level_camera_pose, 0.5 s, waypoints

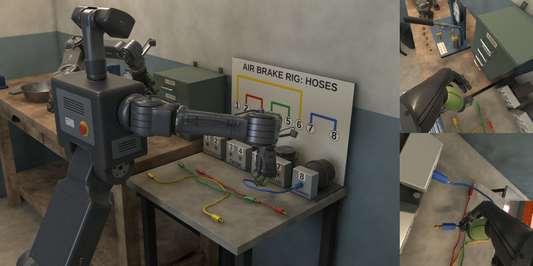R 200 750 1482, -37 85 38, 22 48 -85, 0, tips 17 39 125, 26 53 126, 6 50 125, -10 43 56, -22 42 51. L -179 520 1803, 60 80 -2, 51 -40 -76, 16, tips 15 -31 124, 23 -62 126, 6 -62 125, -10 -40 66, -21 -39 59. Base. Camera 816, 0 36 93, 100 1 0
R550688620463585538522548415000t500500500i500500500m500500500r500500500l500500500 L455630701560580498551460424016t500500500i500500500m500500500r500500500l500500500 B500500500

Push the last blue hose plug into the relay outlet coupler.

R554689624465583545512551415000t506550468i490472485m498478485r499499501l501500500 L455630701560580498551459424017i500500499m501499500
